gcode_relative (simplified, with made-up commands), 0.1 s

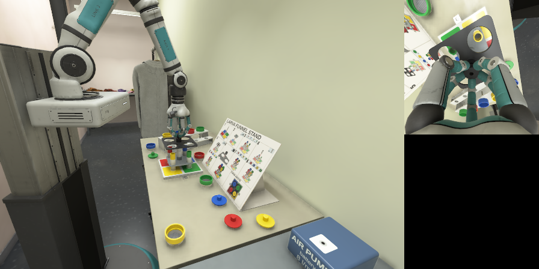R 391 179 183, 0 0 -100, -43 90 0, 24, tips 0 -20 145, 18 -6 144, 12 16 144, -12 17 144, -20 -6 145. Base. Camera 442 -684 473, 7 94 -32, 100 -7 2

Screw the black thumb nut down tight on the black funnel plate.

G91 G1 X0.3 Y-0.6 Z-0.1 A0.1 B0.1 C-11.3 S9.0
